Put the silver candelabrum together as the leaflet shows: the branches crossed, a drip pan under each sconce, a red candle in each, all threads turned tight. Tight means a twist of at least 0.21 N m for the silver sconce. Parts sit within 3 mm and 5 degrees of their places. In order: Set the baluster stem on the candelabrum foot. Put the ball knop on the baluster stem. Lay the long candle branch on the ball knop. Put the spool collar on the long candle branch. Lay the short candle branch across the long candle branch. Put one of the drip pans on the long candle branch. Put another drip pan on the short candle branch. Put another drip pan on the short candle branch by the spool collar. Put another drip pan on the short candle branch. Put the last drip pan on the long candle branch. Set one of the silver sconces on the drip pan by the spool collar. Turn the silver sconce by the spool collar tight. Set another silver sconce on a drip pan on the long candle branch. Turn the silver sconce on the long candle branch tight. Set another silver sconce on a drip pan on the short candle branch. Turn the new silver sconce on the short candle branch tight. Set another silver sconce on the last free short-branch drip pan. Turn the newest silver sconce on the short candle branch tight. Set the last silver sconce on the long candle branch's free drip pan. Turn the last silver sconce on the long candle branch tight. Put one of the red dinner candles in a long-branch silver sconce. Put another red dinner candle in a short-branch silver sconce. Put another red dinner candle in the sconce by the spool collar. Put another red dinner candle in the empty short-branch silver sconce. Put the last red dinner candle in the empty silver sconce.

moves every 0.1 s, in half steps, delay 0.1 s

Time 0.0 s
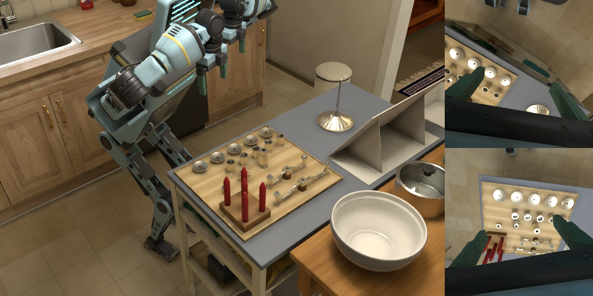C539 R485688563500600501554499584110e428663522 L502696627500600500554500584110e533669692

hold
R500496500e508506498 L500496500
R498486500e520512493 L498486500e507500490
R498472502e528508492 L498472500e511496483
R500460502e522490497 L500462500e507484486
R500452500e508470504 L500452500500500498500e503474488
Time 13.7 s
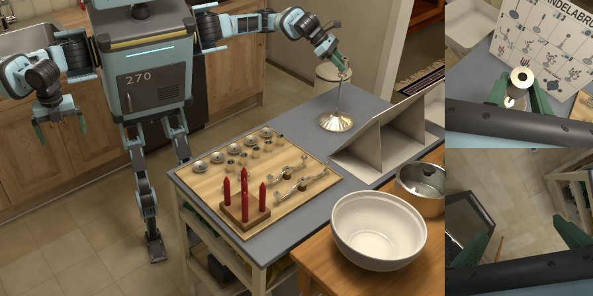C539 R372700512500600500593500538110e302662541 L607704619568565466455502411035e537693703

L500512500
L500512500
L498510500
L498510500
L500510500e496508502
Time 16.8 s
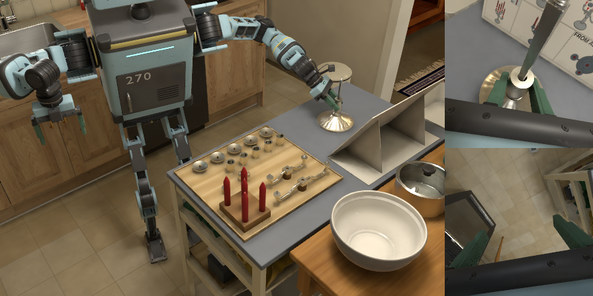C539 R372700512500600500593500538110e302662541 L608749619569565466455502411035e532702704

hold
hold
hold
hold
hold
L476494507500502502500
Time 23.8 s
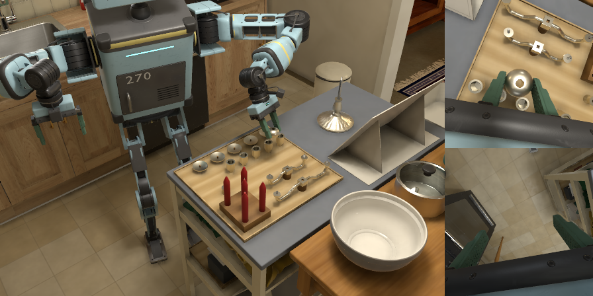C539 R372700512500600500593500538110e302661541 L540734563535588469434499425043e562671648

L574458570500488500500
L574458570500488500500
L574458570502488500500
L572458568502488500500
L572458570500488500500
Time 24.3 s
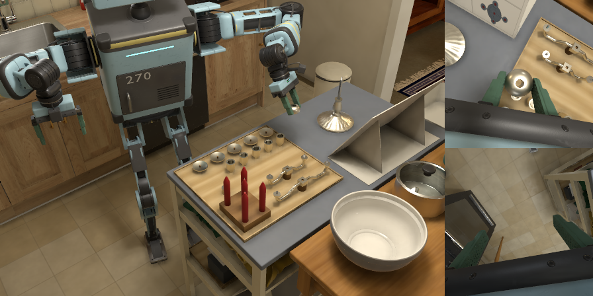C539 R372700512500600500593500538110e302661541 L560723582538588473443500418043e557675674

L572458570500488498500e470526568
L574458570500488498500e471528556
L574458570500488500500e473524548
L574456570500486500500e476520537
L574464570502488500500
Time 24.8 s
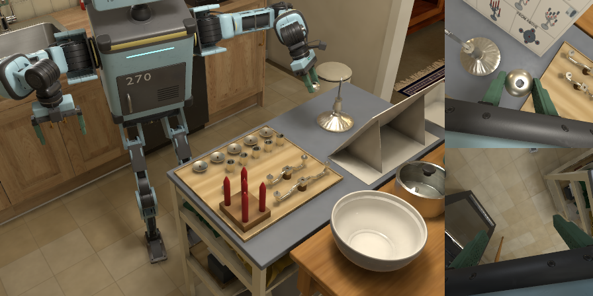C539 R372699512500600500593500538110e302662541 L580711601541588477452499412043e550681689

L572474568502488498500
L566482564500488498500
L549500549500492500500
L532516530500494500500e489510513
L515514513e494510506
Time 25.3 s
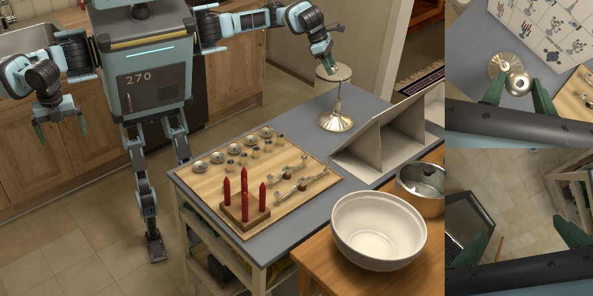C539 R372700512500600500593500538110e302662541 L596707617543588481460500408043e545684695

hold
L500500500
hold
L502500500
L512502501
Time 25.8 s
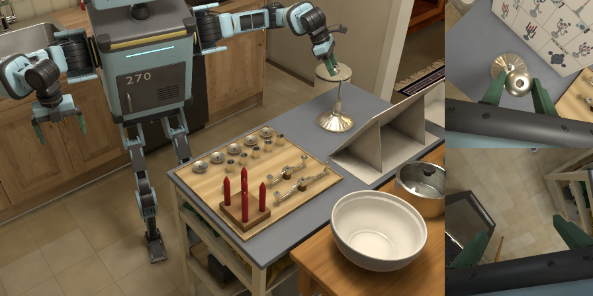C539 R372700512500600500593500538110e302662541 L597708618543588482461500408043e545684695

L526504505
L535508508
L535512508
L526514507500500498500
L516512503
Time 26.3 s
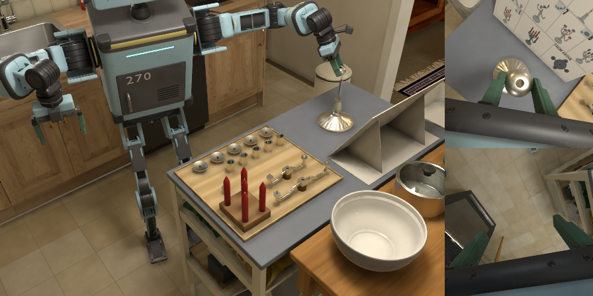C539 R372700512500600500593500538110e302662541 L604710619543588482461500408043e546683695

L506508502
hold
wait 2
L500500500
L500502500
L500506500
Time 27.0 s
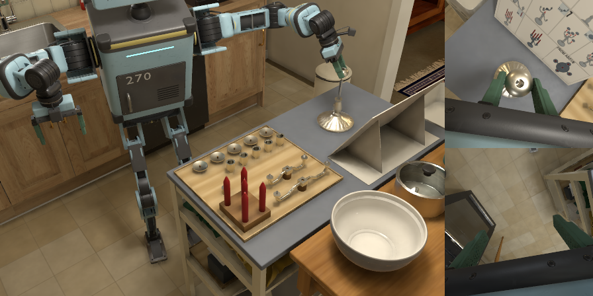C539 R372700512500600500593500538110e302662541 L606712620544588482461500408043e546683695

L500508500
L500510500
L500512500
L500512500e498508500
L498512500
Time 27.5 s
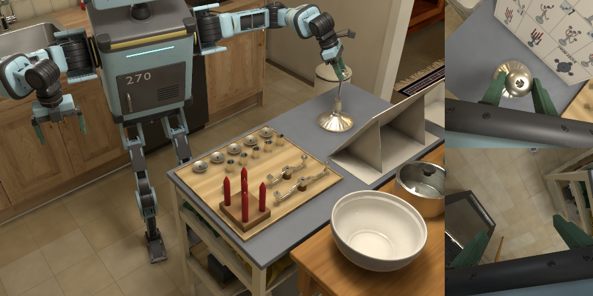C539 R372700512500600500593500538110e302662541 L606714620544588482461500408043e545683695

L498510500
L500510500
L500512500
L500512500
L500508500
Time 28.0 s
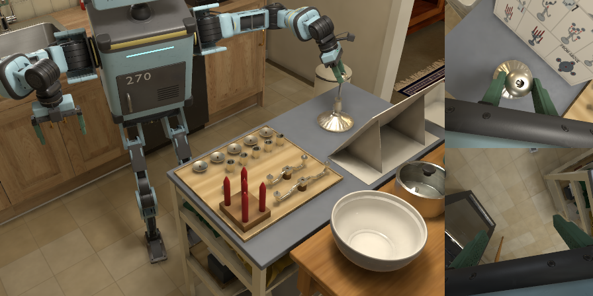C539 R372700512500600500593500538110e302662541 L606718620544588482461500408043e545684696

hold
hold
hold
L500518500
L500538500
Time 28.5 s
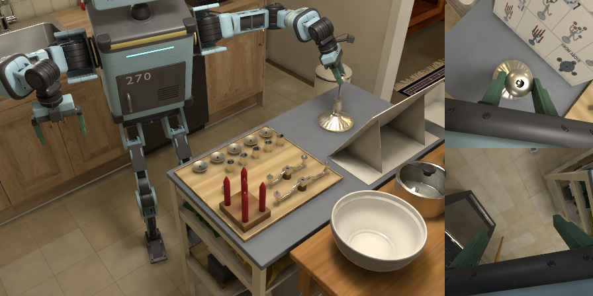C539 R372700512500600500593500538110e302662541 L606720620544588482461500408043e545684696

L500554500
L500558500e494506504
L500558500e498508500
L500548500e498508500
L498536500
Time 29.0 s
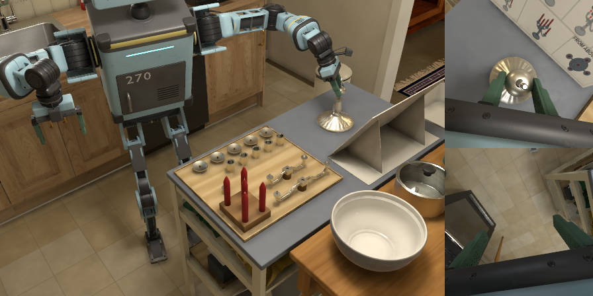C539 R372700512500600500593500538110e302662541 L606735620544588482461500408043e544686697

L500524500
L500514500
hold
hold
L500502500500500500517
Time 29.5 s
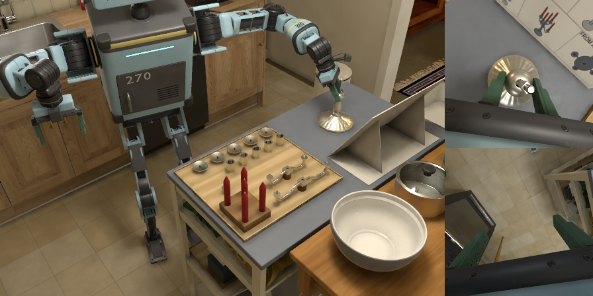C539 R372700512500600500593500538110e302662541 L606738619544588482462500408043e544686697

hold
L500500502
hold
hold
hold
L476492505502494504500
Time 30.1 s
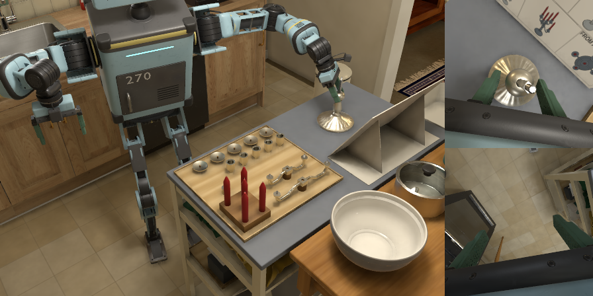C539 R372700512500600500593500538110e302662541 L606738620544588481461500408060e544686697

L450486507502488506500
L431482492502482508500
L422484470503478510500e515494481
L428490440503476512500e537488450
L441496415503474514484
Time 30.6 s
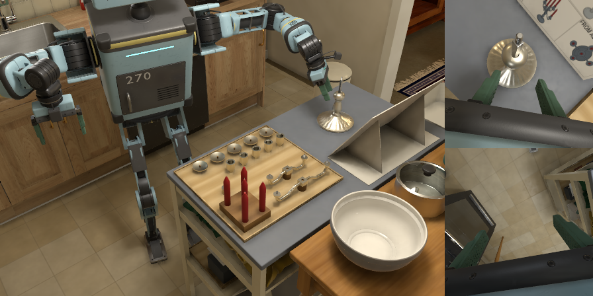C539 R371700512500600500593500538110e302662541 L591734616540591489475499403060e546684694

L456500402503474514500
L464504400503474512500
L466506400501474512500
L468506398499474512500
L468506398499474512500
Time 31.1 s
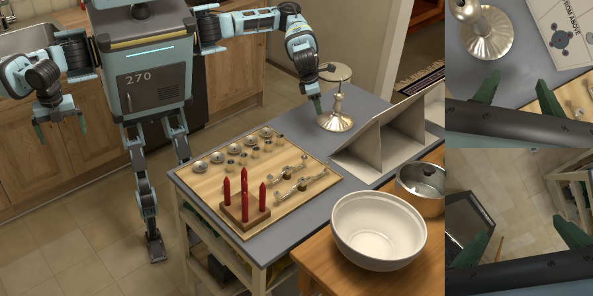C539 R372700512500600500593500538110e302662541 L580735590530595500500500400048e560673664

L468504398499474512500
L468504398497474512500e503472386
L470506398497476512500e496478388
L470504398497476512500e488486391
L468506398497474512500e480494393
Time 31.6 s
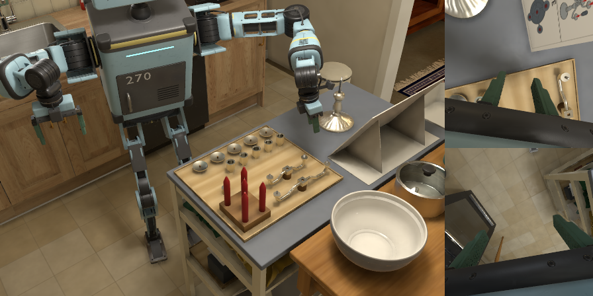C539 R372700512500600500593500538110e302662541 L571737563518598505524500403044e560667633

L468502396495474510500
L468510398495474510500
L470514398493474510500
L470520400493476510500
L473536411493476510500
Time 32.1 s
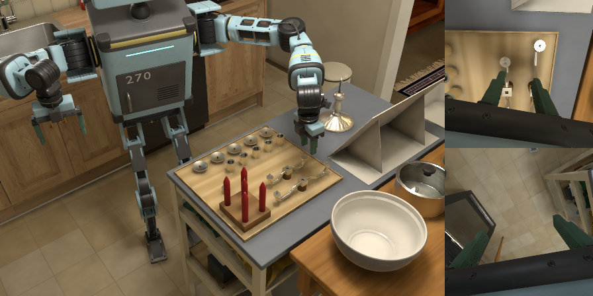C539 R372700512500600500593500538110e302661541 L563739535507600504547500412044e551670606

L478548425494478508500
L487550453494482506500
L495544478494488504500e485522479
L502526494
L502508500
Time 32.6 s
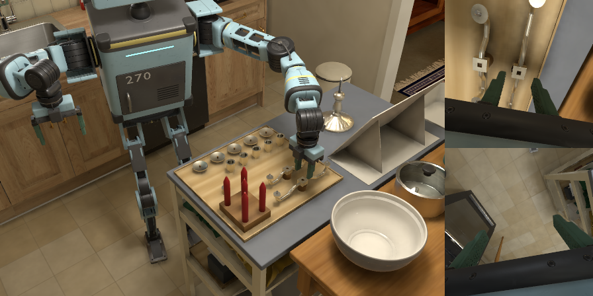C539 R372700512500600500593500538110e302661541 L558751521499600500561500421044e543678595

L500500502500500500500
hold
L500502500
L500512500
L498524500
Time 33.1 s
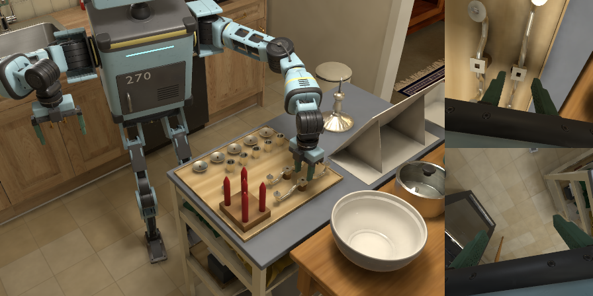C539 R372700512500600500593500538110e302661541 L558752521499600500561500421044e543678595

L498532500
L500532500
L500528500
L500522500
hold
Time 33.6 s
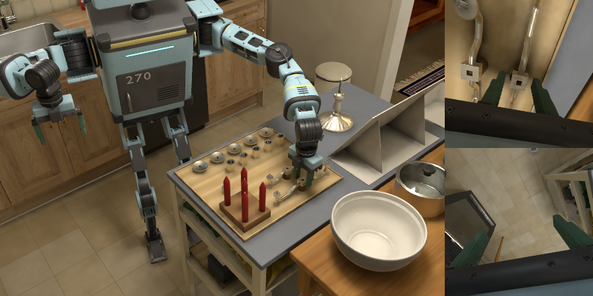C539 R372700512500600500593500538110e302661541 L558760521499600500561500421044e542683593

L500504500
hold
L500500502500500500460
L500500500500500500460
L500500500500500500463
hold
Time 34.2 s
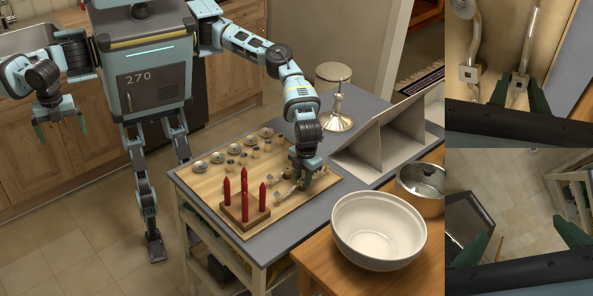C539 R372700512500600500593500538110e302661541 L558760521499600500561500421026e542683593

hold
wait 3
L500484500
L500462502
L499430510
L495410524e532444536
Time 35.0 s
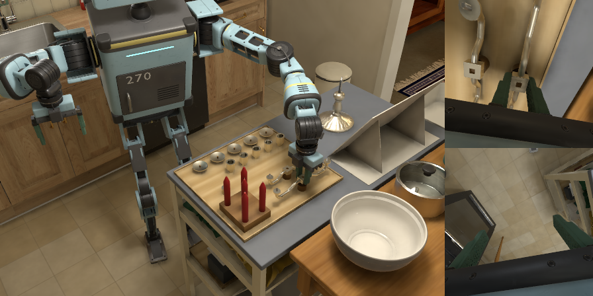C539 R372700512500600500593500538110e302661541 L558755522499600500561500420026e543681594

L491416549500502500500e542438562
L488434575
L501448590500502502500
L519456595
L539458592500502502500
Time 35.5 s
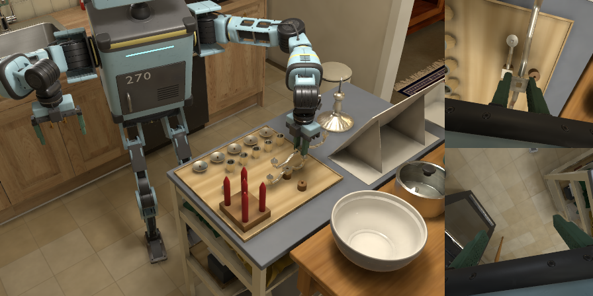C539 R372700512500600500593500538110e302661541 L558736541499600499559500420026e556667618

L553456587
L561458583502502500500e517486583
L565458578
L565458578500502500500
L563456581500502500500
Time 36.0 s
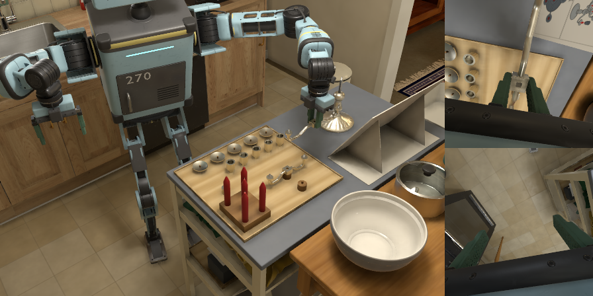C539 R372700512500600500593500538110e302662541 L574724563499600499558500418026e561665640

L561458583
L557458583500502500500
L555456585
L551456585502502500500
L549458587
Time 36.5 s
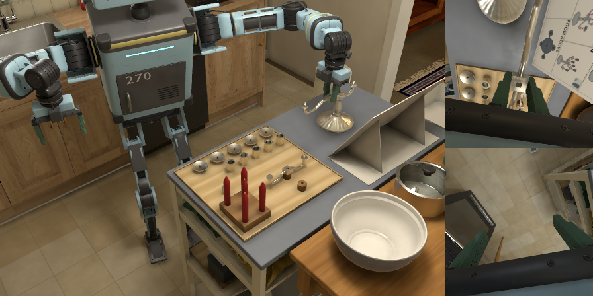C539 R372700512500600500593500538110e302661541 L589713586499600499556500417026e561668658

L545458590500502500500
L545462592
L545470592
L541490584502502500500
L534510568
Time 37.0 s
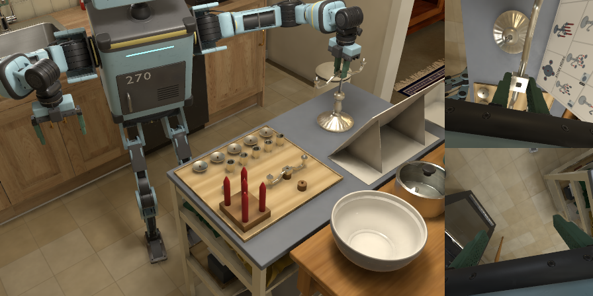C539 R372700512500600500593500538110e302661541 L601705610499600499555500416026e558671671

L521528545
L511534521
L504524508
hold
hold
